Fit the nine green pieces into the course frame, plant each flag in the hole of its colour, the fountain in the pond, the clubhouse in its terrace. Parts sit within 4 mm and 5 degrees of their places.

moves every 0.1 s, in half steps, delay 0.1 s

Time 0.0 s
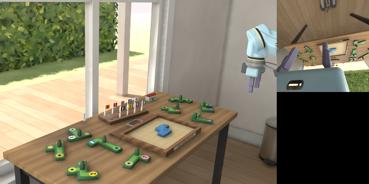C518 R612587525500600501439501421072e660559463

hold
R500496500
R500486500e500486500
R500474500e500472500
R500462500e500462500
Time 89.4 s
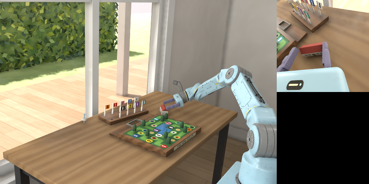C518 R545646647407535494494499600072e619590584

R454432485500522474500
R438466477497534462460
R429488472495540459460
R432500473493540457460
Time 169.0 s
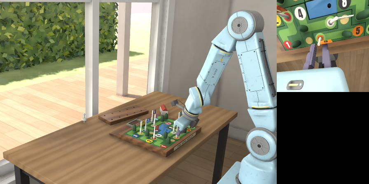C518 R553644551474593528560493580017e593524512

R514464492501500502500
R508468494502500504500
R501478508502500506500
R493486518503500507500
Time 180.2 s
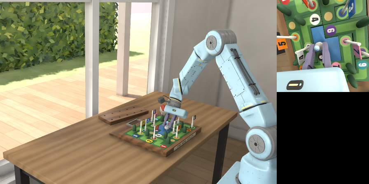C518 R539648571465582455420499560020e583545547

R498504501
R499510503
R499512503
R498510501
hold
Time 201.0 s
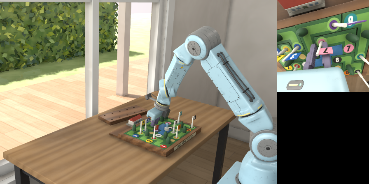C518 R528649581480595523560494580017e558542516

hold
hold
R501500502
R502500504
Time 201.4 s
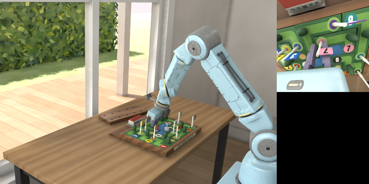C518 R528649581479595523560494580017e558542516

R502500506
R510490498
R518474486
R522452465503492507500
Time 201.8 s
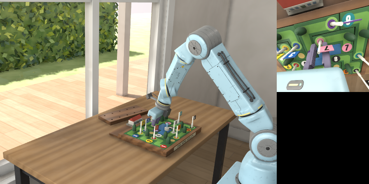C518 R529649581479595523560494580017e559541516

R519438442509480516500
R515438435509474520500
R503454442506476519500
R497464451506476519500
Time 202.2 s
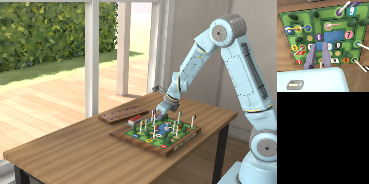C518 R533636569465591524549496587017e577529510

R497466453508476518531
R498466451507476521500
R499464446503474523500e561482489
R498460444503472523500
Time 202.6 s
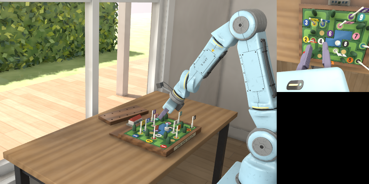C518 R533628558448583521533497594036e593523509

R497460447504472524500
R495464448503474523500
R497470458502478519500
R499484477
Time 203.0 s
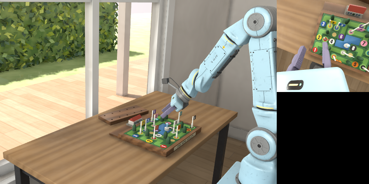C518 R532620546432572511514499599048e602520503

hold
hold
R500500500
hold
R508500492500488500500
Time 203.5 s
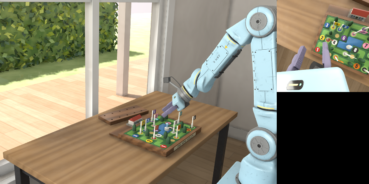C518 R532618544430571508511499599048e604520502

R519502483500474500500
R532502473500458500500
R541500463500444500500
R541500463498444501500
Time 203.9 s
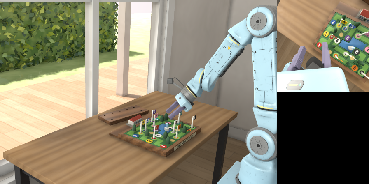C518 R537619540430571492487499599048e605520503

R533502471498456501500
R521502482500472500500
hold
hold
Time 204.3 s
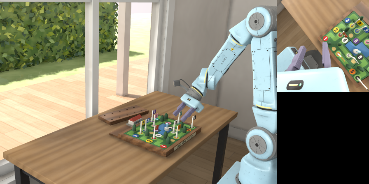C518 R543619534435571472460499592048e605520505

hold
hold
hold
hold
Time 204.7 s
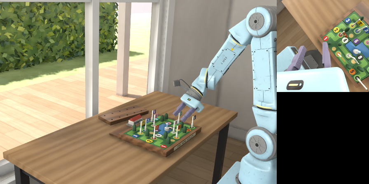C518 R543619534435571472460499592048e605520505

hold
hold
hold
hold
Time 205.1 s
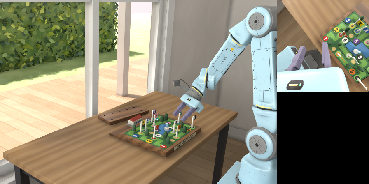C518 R543619534435571472460499592048e605520505

done
